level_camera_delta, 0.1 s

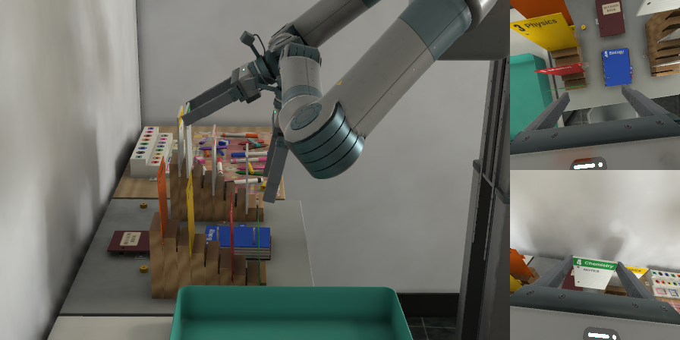R -141 463 1648, -87 50 0, 0 0 100, 104. L 35 562 1462, -21 98 0, 1 0 100, 128. Base. Camera 760, 0 34 94, 100 -1 0

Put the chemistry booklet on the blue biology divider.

R499508435500500482492 L507501452500500518500 B500500500
